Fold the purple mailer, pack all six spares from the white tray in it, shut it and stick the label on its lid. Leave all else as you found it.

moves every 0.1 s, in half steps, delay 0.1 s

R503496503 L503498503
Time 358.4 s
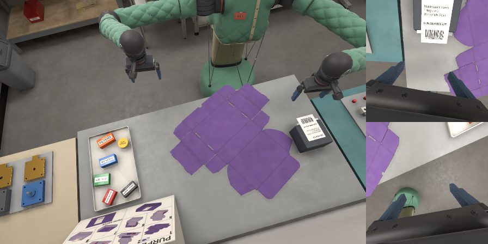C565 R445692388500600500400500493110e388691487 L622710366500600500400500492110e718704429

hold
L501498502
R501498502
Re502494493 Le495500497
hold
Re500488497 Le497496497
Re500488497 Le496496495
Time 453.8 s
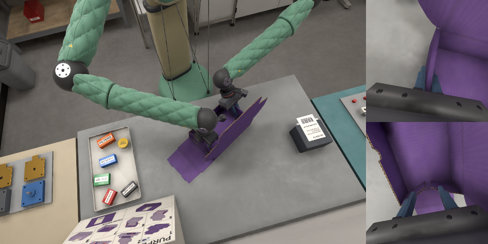C565 R507725325499600500569500427056e390643363 L551737361538583460427501432009e622656462

hold
L509520498496502495497
L511520501501502489497e486498483
L513520502509502479497
L514520504516502473500
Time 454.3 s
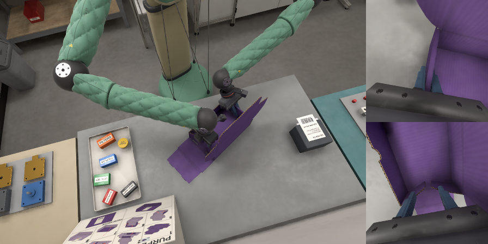C565 R507725325499600500569500428056e390643363 L551737361539583461426503433010e622655461

L517518507519498470500
L517518507519494470500
L517520507516494473516
hold
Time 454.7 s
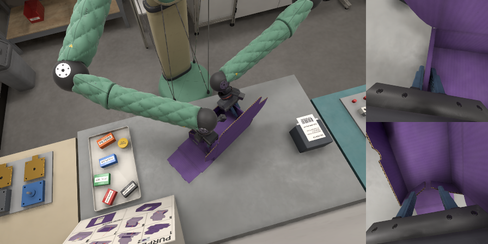C565 R507725325499600500569500427056e390643363 L551737362547582467425517436018e619653456

hold
hold
hold
L507516496489496499500
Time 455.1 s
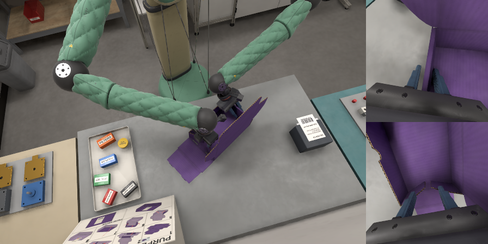C565 R507725325499600500569500427056e390643363 L552737363550581471427523436031e617652454

L503512495479496510495e510516518
L503510495473496518500e521518530
L503508495472496519476e525520534
L506506498479498513500e514522525
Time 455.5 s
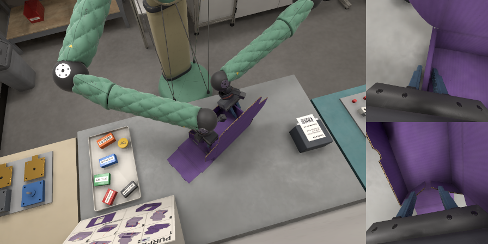C565 R507725325499600500569501427056e390643363 L551737361541583463426507433018e620654458

hold
hold
hold
L506508500495502497496
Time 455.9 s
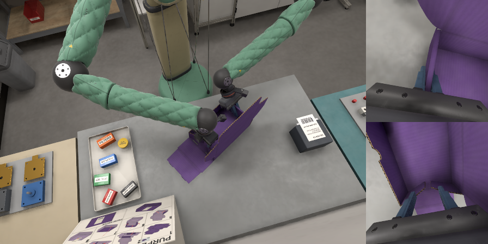C565 R507725325499600500569501427056e390643363 L551737361538583459427500432009e622656461

hold
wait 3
R500506506
R500496506
R500472506e502490496
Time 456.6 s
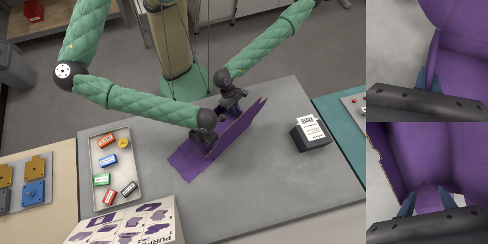C565 R507725325499600500569500427055e390643363 L551737361538583459427500432009e623656462

R497450503499506498460e500482494
R484456490499540498460e492488499 L506508500496500495500
R466482476500574500460e487502506
R456498467500594500460e484508509 L506508500
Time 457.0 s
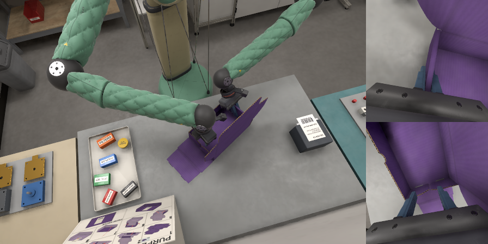C565 R504718323500600499554500416041e387640363 L551737361538583459426500432009e623655462

R457498466500598500469e484508509
R456498467499598498500e484510509
R454496466499598498500e485506507
R456500467500598500500
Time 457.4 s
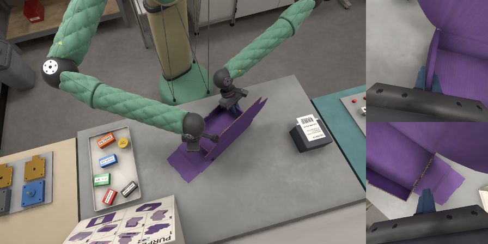C565 R495718316500600499486499401000e381640366 L551737361538583459426500432009e623655462

R459502464500592500500
R452514457500568500500
R446524447500530500500
R438538435500490500500
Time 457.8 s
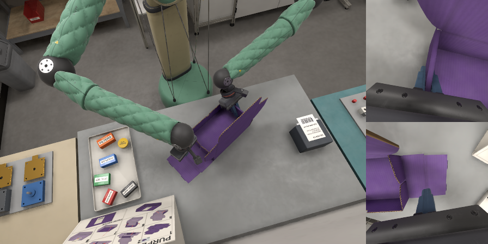C565 R485721307500600500436500423000e376641368 L551737361538583459426500432009e623655462

R437552428500462500500
R444562435500454500500e520516496
R458562452497462500500e526518493
R479552473497478500500
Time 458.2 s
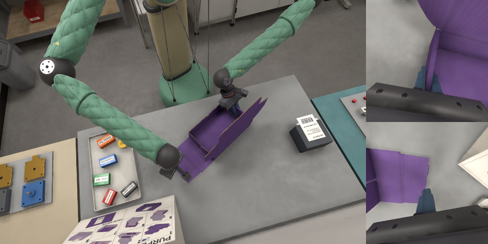C565 R473732293500600501455501410000e376643369 L551737361538583459426500432009e623655462

R493542492
R501522502
hold
hold
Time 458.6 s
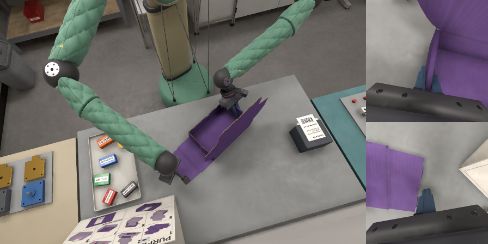C565 R471740290500600500461500408000e378645369 L551737361538583459426500432009e623655462

hold
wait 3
R501506507
R505514512501500502500
R512512516
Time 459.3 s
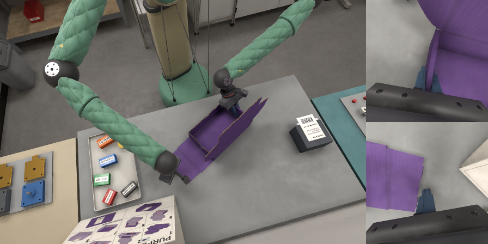C565 R471741291500600500461500408000e378646369 L551737361538583459426500432009e623655462

R516502518
R513496515
R508492509
R508484509
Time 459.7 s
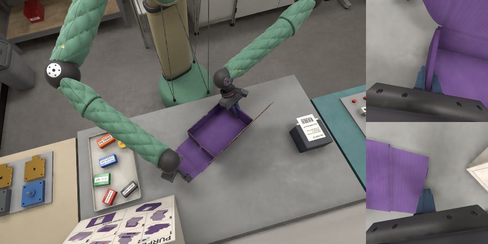C565 R472742293499600500461499408000e378647369 L551737361538583459426500432009e623655462

R508476509
R511474509
R512474511499498496500
R510478512488498486500
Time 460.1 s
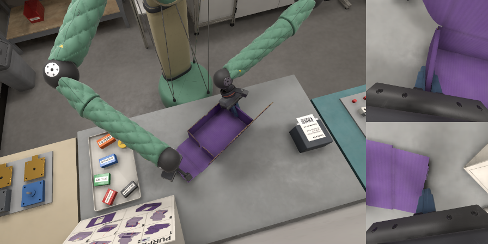C565 R473739293499600499461499408000e378645369 L551737361538583459426500432009e623655462

R509482511476500476500
R506488510468502467500
R508488509466506464500
R507490515480530465500e459502525
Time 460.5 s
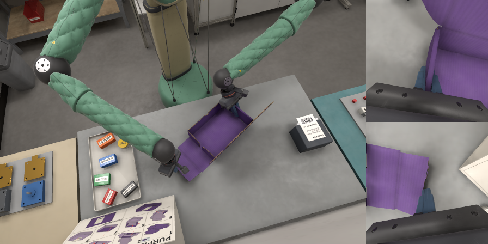C565 R474735294513598484460490409000e368644374 L551737361538583459426500433009e623655462

R509490516500554466500
R510490518516564467500
R510490518528560468500
R514486519535536473500
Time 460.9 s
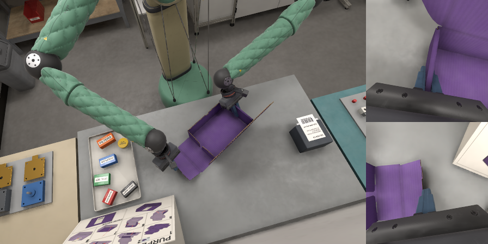C565 R474734296526592472431498428000e359644379 L551737361538583459426500433009e623655462

R518480521533508477500
R526478527525492483500
R531482529515488490500
R537490534506488495500
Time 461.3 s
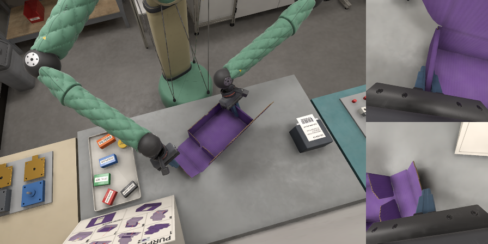C565 R477730299538592487423523440000e358644379 L551737361538583459426500433009e623655462

R536500532500490497500
R524502524499494498500
R509500511
hold
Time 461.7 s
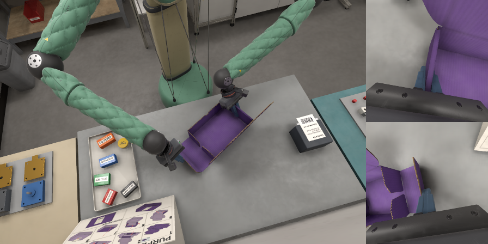C565 R483730304541591491428526435000e360645379 L551737361538583459426500433009e623655462

hold
hold
hold
hold
R507514499e522510489
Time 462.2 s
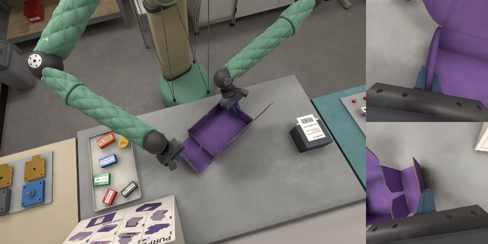C565 R483729304541591491428526435000e360645379 L551737361538583459426500433009e623655462

R514530498
R517536501
R516540510498500501514
R516530510498502501513
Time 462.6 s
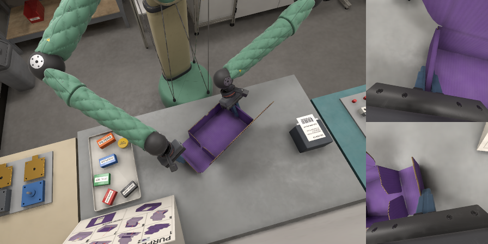C565 R484732303541591491428526435000e361646378 L551737361538583459427500432009e623655462

R514516509500502503522
R514502509
R518486511500498500516
R515466511499500496500
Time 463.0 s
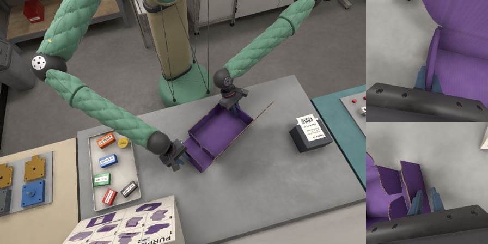C565 R486733304540591491428525436030e363647377 L551737361539583459427501432009e623656462

R513456515500500494510
R516462518503500495500
R521468521506500492511
R523476523509500489500
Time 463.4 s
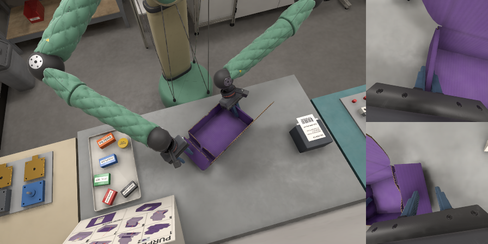C565 R489726306543590492429529436050e361645378 L551737361538583459427500432009e623655462

R525482526512500487504
R529488528514500485500
R531494529515500484500
R532500531515500484500
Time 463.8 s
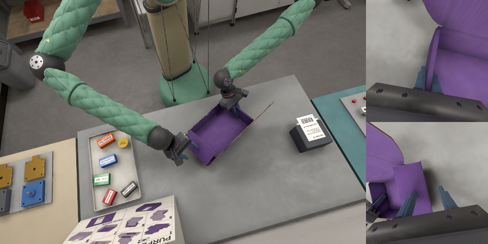C565 R494723311551586500432541439055e361646378 L551737361538583459427500432009e623655462

R531502529514500483494
R529502528517502474500e512530505
R524502524522504468490
R521498521516504476500
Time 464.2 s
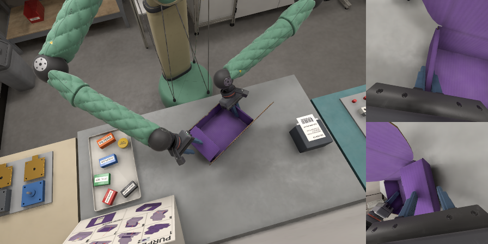C565 R500723317564576510439558446045e362650379 L551737361538583459427500432009e623655462

R523496523
R524494524494500505500
R523496523486500515500
R515496514
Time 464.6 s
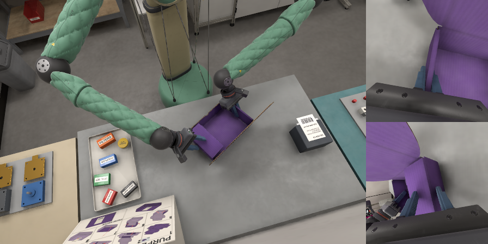C565 R504723321568572511442562448045e362653381 L551737361538583459427500432009e623655462

R507498508495500504500
hold
hold
R500498503
